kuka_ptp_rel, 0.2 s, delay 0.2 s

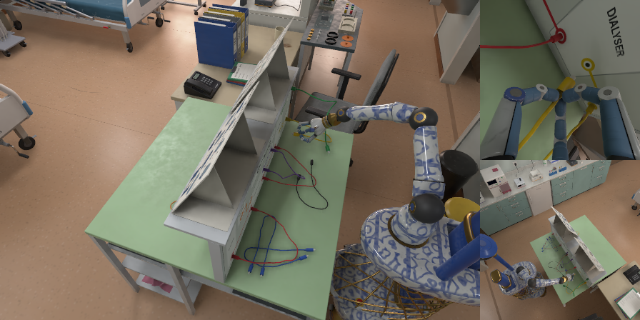R joints -101 -51 -130 89 -1 22 6, 594 -364 108, 71 5 -70, 40 -85 35, 6, tips 0 -10 133, 11 7 130, -9 6 133. Torso joints 465. Base. Camera 524 792 1185, 21 -62 -75, -95 -32 0

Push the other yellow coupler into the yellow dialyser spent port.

PTP_REL {A1 -2.80, A2 -0.36, A3 -2.14, A4 -1.73, A5 -0.19, A6 -0.60, A7 1.82}
GRIP(0.0)
